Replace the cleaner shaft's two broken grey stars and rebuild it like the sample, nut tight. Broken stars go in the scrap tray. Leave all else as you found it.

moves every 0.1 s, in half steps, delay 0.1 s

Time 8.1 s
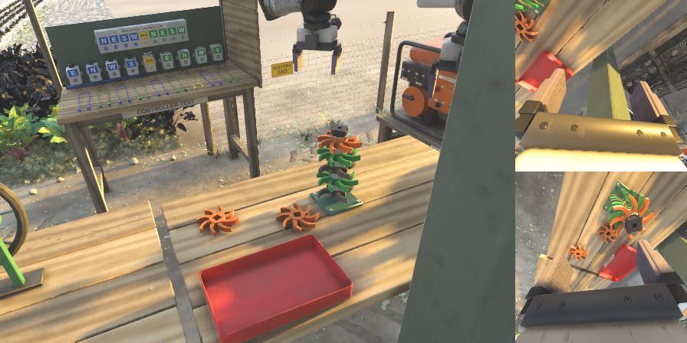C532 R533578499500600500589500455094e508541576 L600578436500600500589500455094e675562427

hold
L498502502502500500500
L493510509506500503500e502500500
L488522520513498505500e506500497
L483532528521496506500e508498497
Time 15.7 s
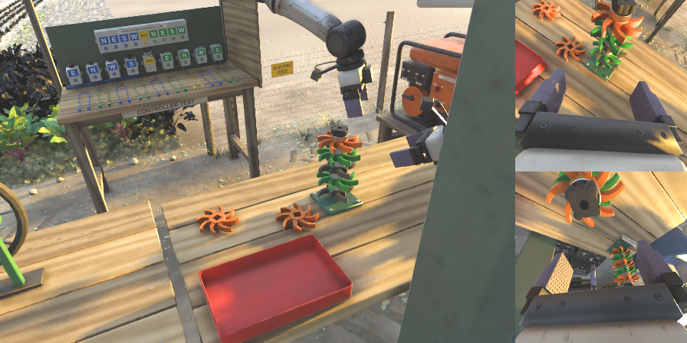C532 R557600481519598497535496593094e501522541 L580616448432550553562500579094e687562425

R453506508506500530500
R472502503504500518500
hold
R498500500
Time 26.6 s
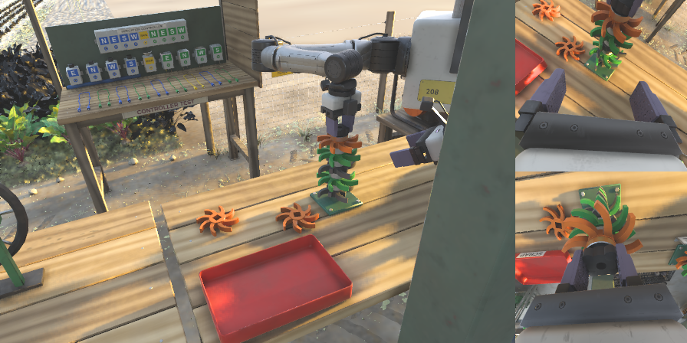C532 R548617483499600500591500541041e500577548 L580615448432550553562500579094e691587407

R498500498500614500500
R500502500500618500500e500492502
R502502500500616500500
R500500502500616500500
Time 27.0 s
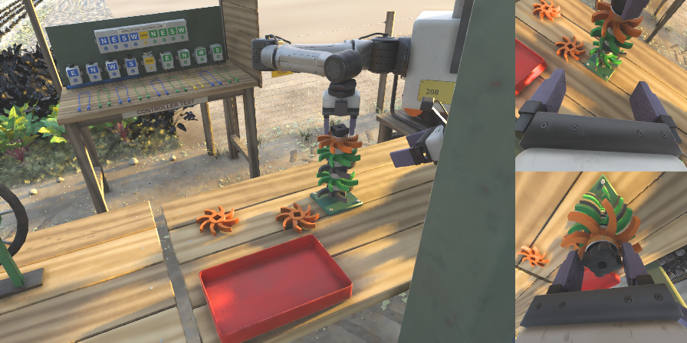C532 R548617482500600500596500474057e500576548 L580615448432550553562500579094e691587407

R500500500500616498500
R500500500500616500500e500492502
R500500500500616500500
R500498500498618500500
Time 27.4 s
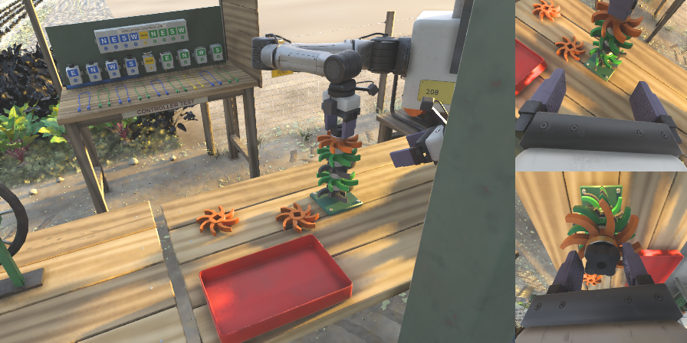C532 R548617482500600501536501407057e500575549 L580615448432550553562500579094e691587407

R500500500498616500500
R500500500500616500500e500492502
R500500500500616500500
R500498500500616500500
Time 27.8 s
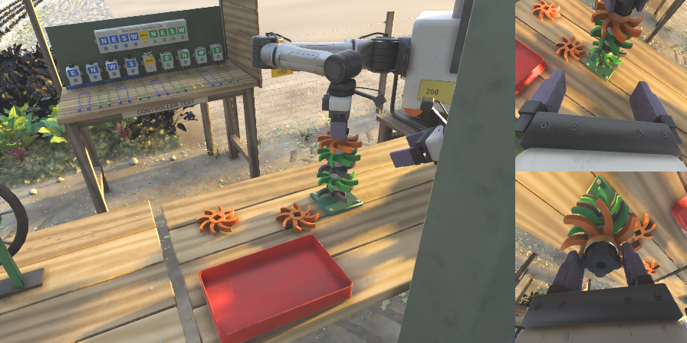C532 R548617483500600500464500407057e500575549 L580615448432550553562500579094e691587407

R500500500500616500500
R500500500500618500500e500492502
R500500500500616500500
R500500500500616500500
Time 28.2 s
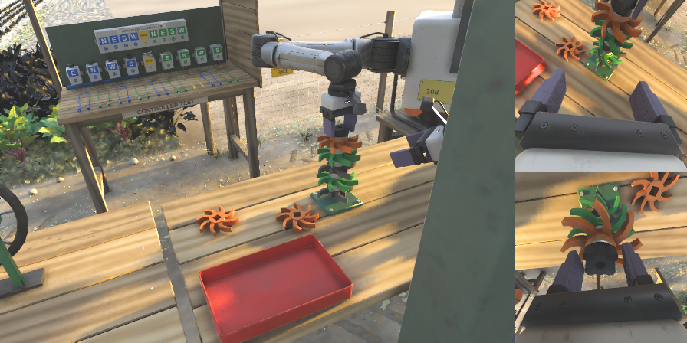C532 R548617482500600500407500464057e500574549 L580615448432550553562500579094e691587407

R500500500500616500500
R500500500500616500500e500492502
R500500500500616500500
R500500500500618500500
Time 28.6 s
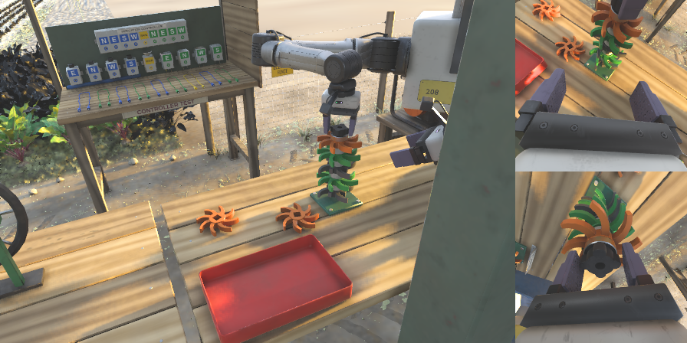C532 R548617483500600500411500545057e500573549 L580615448432550553562500579094e691587407

R500500500500616500500
R500500500500616500500e502490500
R500500500500616500500
R500500500500618500500
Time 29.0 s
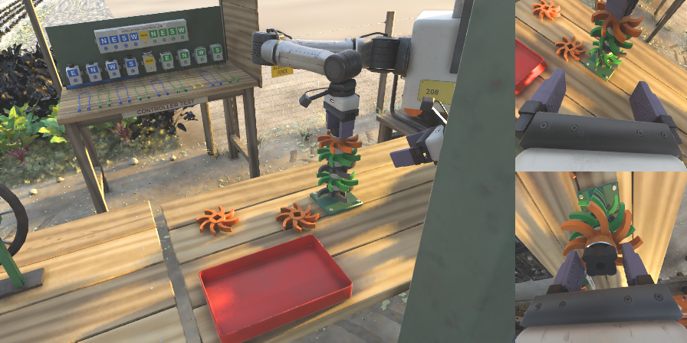C532 R548617483500600500473500596057e500572549 L580615448432550553562500579094e691587407

R500500500500616500500
R500500500500608500500e500494502
R500500500500570500500
R500500500500528500500
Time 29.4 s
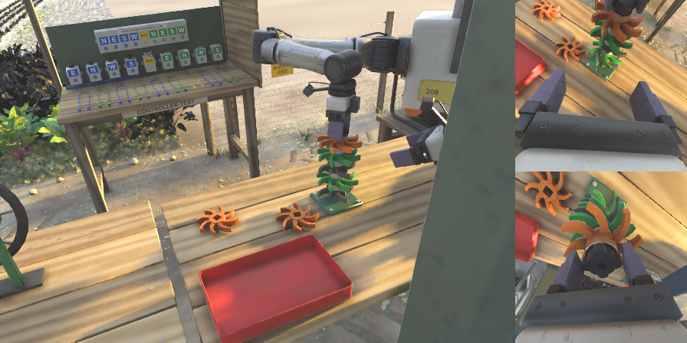C532 R548617483500600500552500585057e501571549 L580615448432550553562500579094e691587407

hold
hold
R500500500500496500460
R500500500500484500460
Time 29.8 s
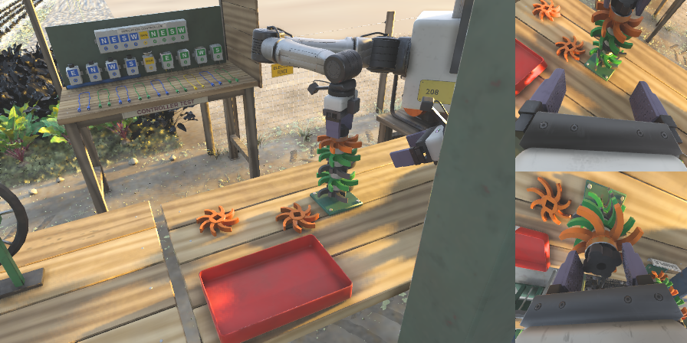C532 R548617483500600500562500578057e501570549 L580615448432550553562500579094e691587407

R500500500500448500460
R500500500500408500460
R500500500500388500490e500502500
R500500500500384500490
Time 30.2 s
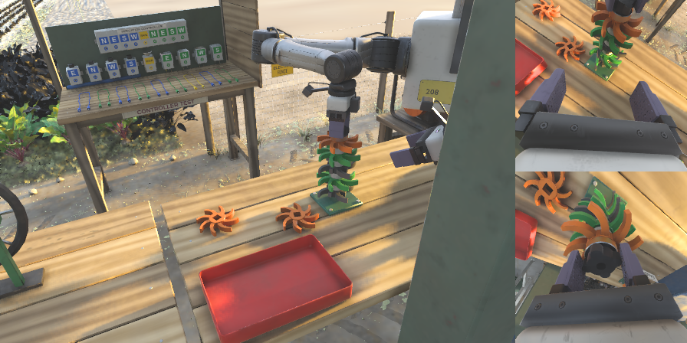C532 R548617483500600500531500595051e501571549 L580615448432550553562500579094e691587407

R500500500500382500490
R500500500500382500500
R500500500500384500500e500500500
R500500502500384500500
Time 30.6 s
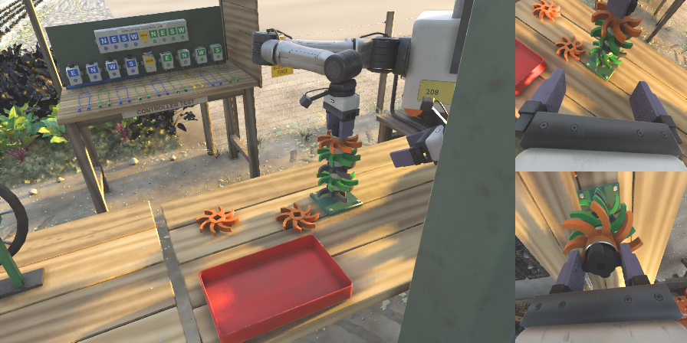C532 R548617482500600500450500587051e500572549 L580615448432550553562500579094e691587407

R500500502500382500500
R500500502500382500500
R498500502500384500500e500500502
R498500502500384500500
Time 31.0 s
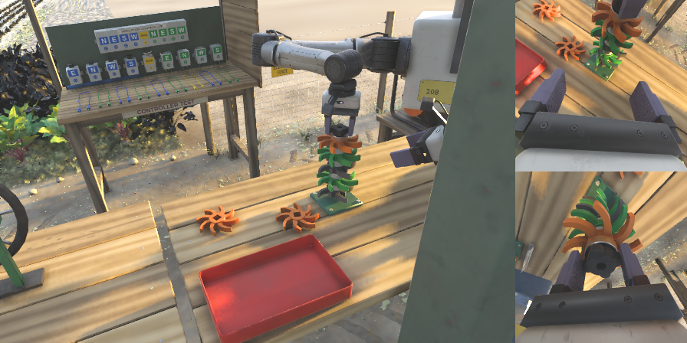C532 R548617482500600500402500521051e500573549 L580615448432550553562500579094e691587407

R498500502500384500500
R498500502500384500500
R498500502500384500500e498502504
R496500502500382500500
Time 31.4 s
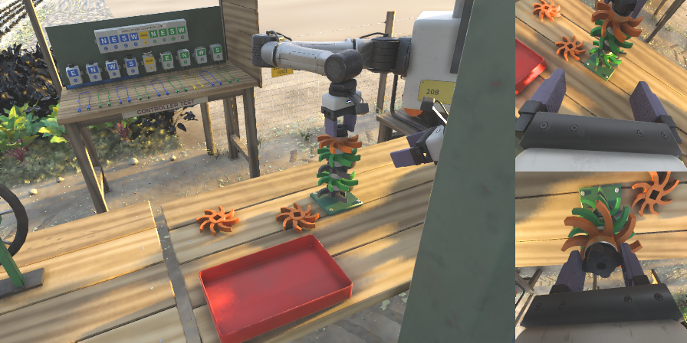C532 R548617482500600500419500442051e500574549 L580615448432550553562500579094e691587407

R496500502500384500500
R496500500500384500500
R496500500500384500500e500502500
R496500500500382500500
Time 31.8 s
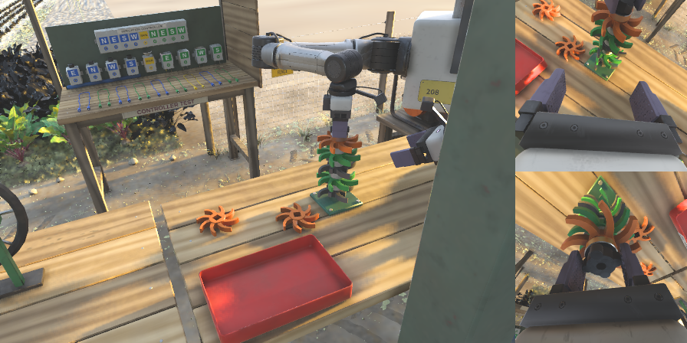C532 R548617482500600500489500401051e500575549 L580615448432550553562500579094e691587407

R496500500500382500500
R496500500500384500500
R496500500500384500500e500498502 L498500500
R496500498500384500500
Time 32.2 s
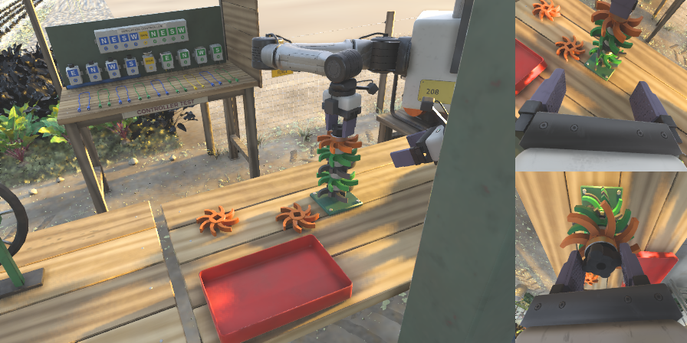C532 R548617483500600500567500425051e500576549 L580615448432550553562500579094e691587407

R496500498500384500500
R498500498500384500500
R498500498500384500500
R498500498500392500500e500498500
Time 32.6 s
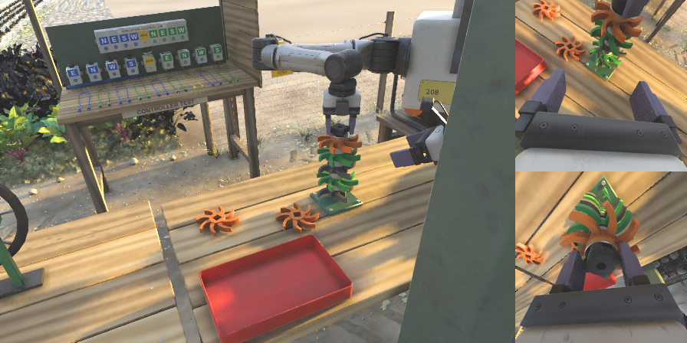C532 R548617483500600501600500500051e500577548 L580616448432550553562500579094e691587407

R498500498500430500500
R498500498500472500500
hold
hold
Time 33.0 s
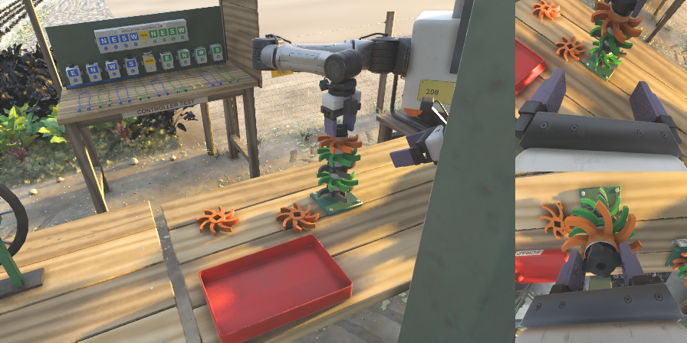C532 R548617483500600500587500550051e500576548 L580616448432550553562500579094e691587407

R500500498500504500510
R500500498500516500506
R500500498500554500500
R500500498500592500500
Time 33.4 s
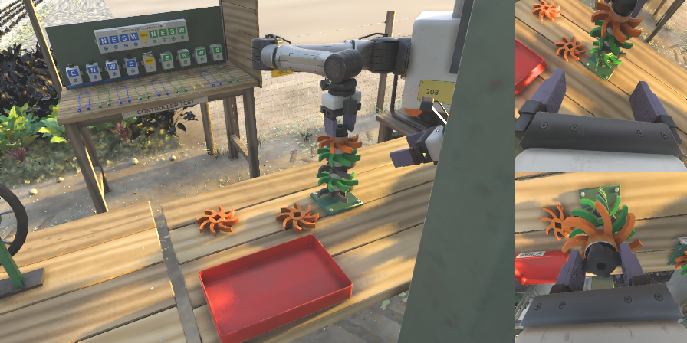C532 R548617483500600500590500543052e500576548 L579615448432550553562500579094e691587407

R500500500500614500500
R500500500500616500500e498494504
R500500500500618500500
R500500500500616500500
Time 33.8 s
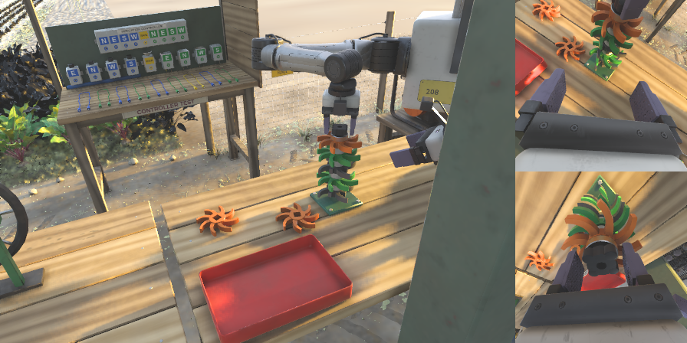C532 R548617482500600500594500466057e500576548 L580615448432550553562500579094e691587407

R500500500500616500500e500496502
R500500500500616500500
R500500500500618500500
R500500500500616500500e500494502
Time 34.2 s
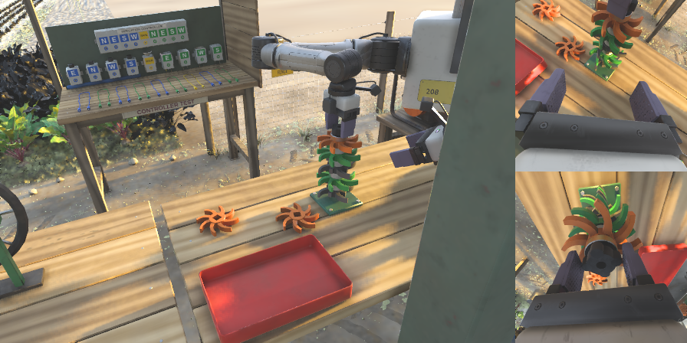C532 R548617482500600500537500407057e500575548 L579616448432550553562500579094e691587407

R500500500500616500500
R500500500500616500500
R500500500500616500500e500494502
R500500500500616500500
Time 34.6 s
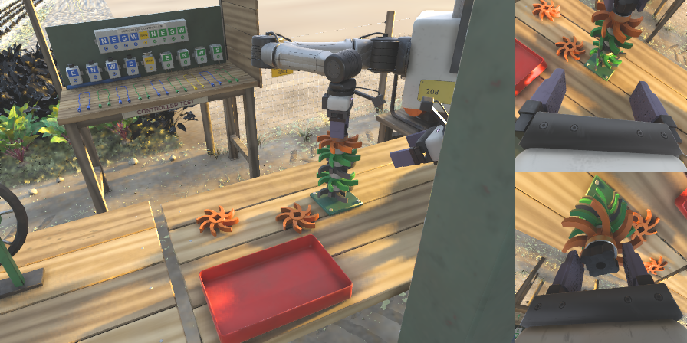C532 R548617482500600500456500410057e500575549 L579615448432550553562500579094e691587407

R500500500500616500500
R500500500500616500500e500494502
R500500500500616502500
R500500500500616502500
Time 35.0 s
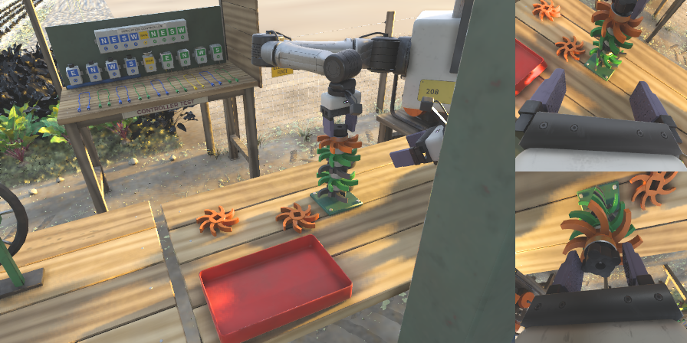C532 R548617482500600500404500473057e500574549 L580615448432550553562500579094e691587407

R500500500500616500500e500494502
R500500500500616500500
R500500500500616500500
R500500500500616500500
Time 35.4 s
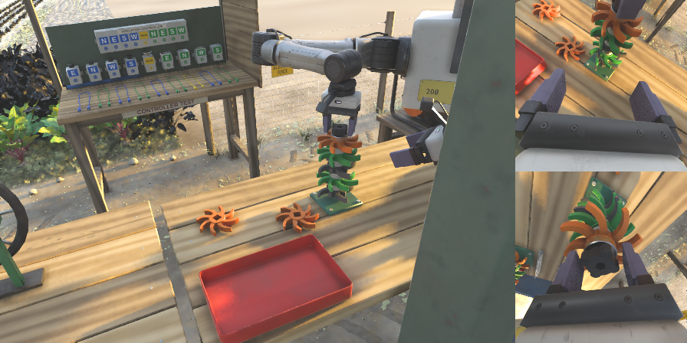C532 R548617482500600500421500562057e500572549 L579615448432550553562500579094e691587407

R500500500500616500500e500494502
R500500500500616500500
R500500500500616500500
R500500500500616500500e502492500
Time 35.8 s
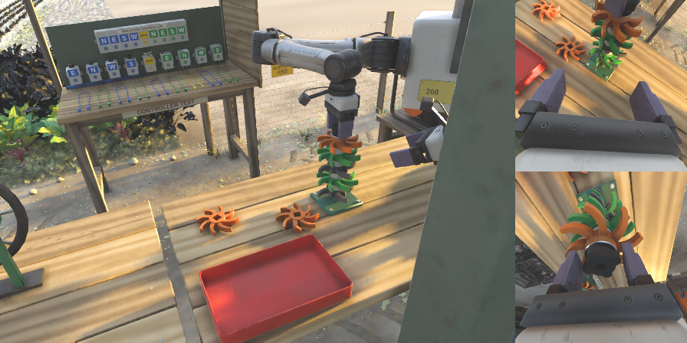C532 R548617482500600500483500599057e500572549 L579615448432550553562500579094e691587407

R500500500500618500500
R500498500500608500500
R500500500500570500500
R500500500500528500500
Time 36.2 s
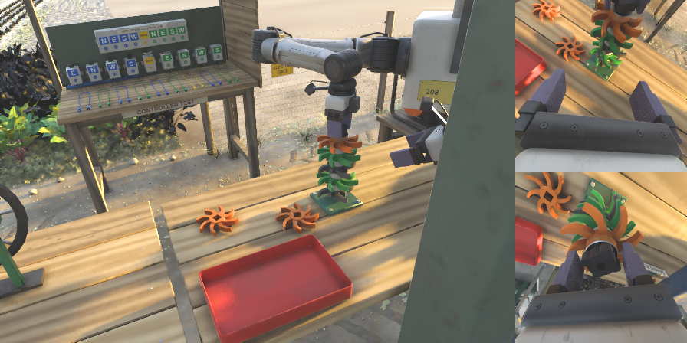C532 R548617482500600500558500582057e501571549 L579615448432550553562500579094e691587407

hold
hold
R500500500500496500460
R500500500500484500460
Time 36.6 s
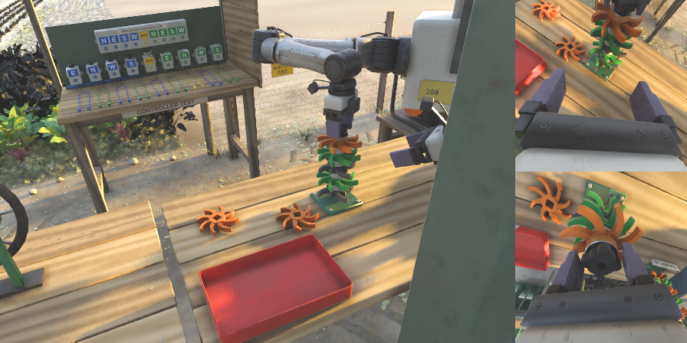C532 R548617482500600500562500579057e501571549 L579615448432550553562500579094e691587407

R500500500500446500460e502496498
R500500500500408500500
R500500500500390500460
R500500500500384500460
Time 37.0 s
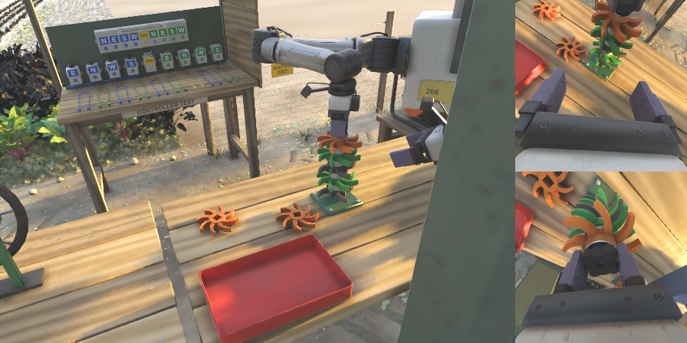C532 R548617482500600500521500598042e501571549 L579615448432550553562500579094e691587407

R500500500500382500490e500502500
R500500500500382500490
R500500500500384500490
R500500500500384500500
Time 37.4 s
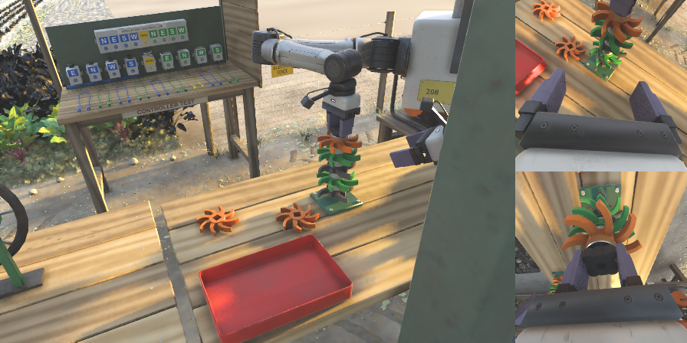C532 R548617482500600500441500581041e500572549 L579615448432550553562500579094e691587407

R498500502500384500500e500502502
R498500502500384500500
R498500502500382500500
R498500502500382500500e500502500
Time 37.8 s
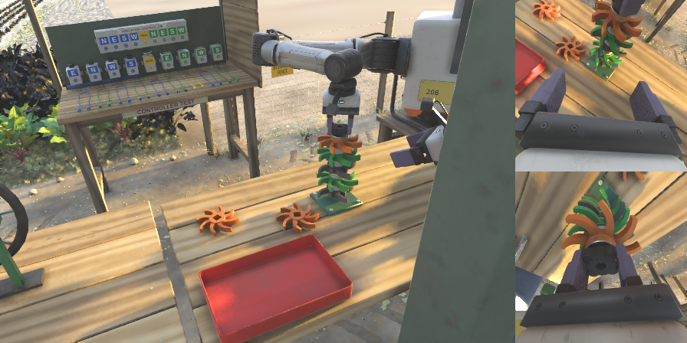C532 R548617482500600500401500511041e500573549 L580615448432550553562500579094e691587407

R498500502500384500500
R498500502500384500500
R498500502500382500500
R498500502500382500500e498502504
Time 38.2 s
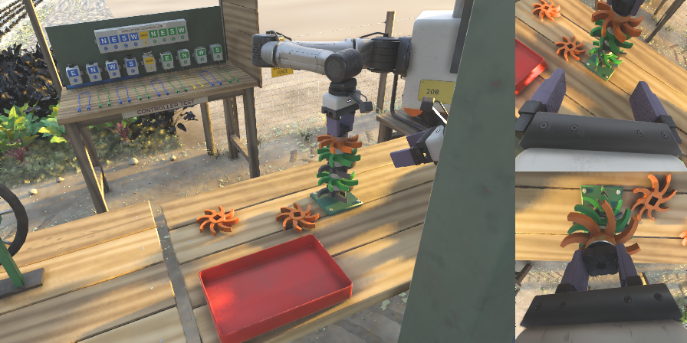C532 R548617482500600500433500426041e500574549 L580615448432550553562500579094e691587407

R496500502500384500500
R496500500500384500500
R496500500500384500500
R496500500500384500500e502502498
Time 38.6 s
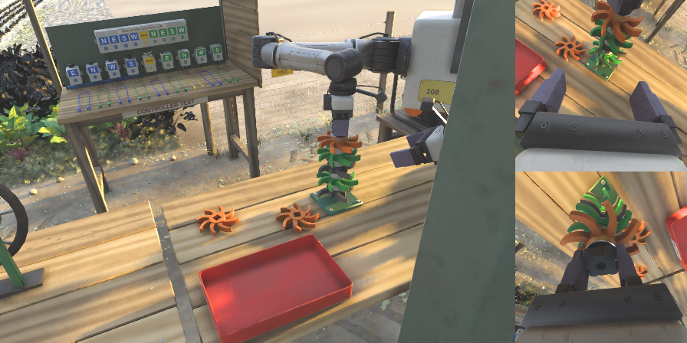C532 R548617482500600500510500401041e500575548 L580616448432550553562500579094e691587407

R496500500500384500500
R496500500500382500500
R496500500500382500500e502502498
R496500500500384500500
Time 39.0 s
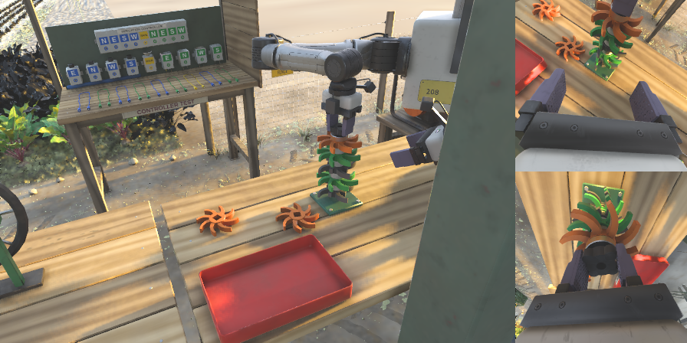C532 R548617483500600500575500433041e500576549 L580615448432550553562500579094e691587407

R498500500500384500500
R498500498500384500500
R498500498500384500500e500498500
R498500498500392500500
